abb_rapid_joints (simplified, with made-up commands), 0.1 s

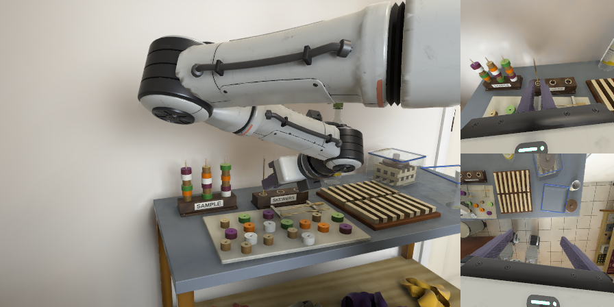R joints 125 31 -99 96 -59 97 -116, 422 -127 299, 0 0 -100, 0 -100 0, 128. L joints 83 54 -113 122 9 -78 109, 556 284 72, 82 24 -52, 28 -96 0, 16. Torso joints 286. Base. Camera -153 477 343, 96 -13 -26, -14 -99 -1
T_ROB_R: MoveAbsJ [125.2,31.4,-98.7,95.8,-59.3,97.1,-116.0], v10, fine, tool0;
T_ROB_R: g_MoveTo 128.0;
T_ROB_L: MoveAbsJ [83.3,53.8,-113.4,122.2,9.2,-78.4,108.5], v10, fine, tool0;
T_ROB_L: g_MoveTo 15.8;
Set_torso [286.1];
Set_base [0.0,0.0,0.0];

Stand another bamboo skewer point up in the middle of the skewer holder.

T_ROB_R: MoveAbsJ [125.1,31.4,-98.7,95.8,-59.4,97.0,-116.0], v10, fine, tool0;
T_ROB_L: MoveAbsJ [84.8,49.6,-109.0,119.3,22.9,-83.1,107.5], v200, fine, tool0;
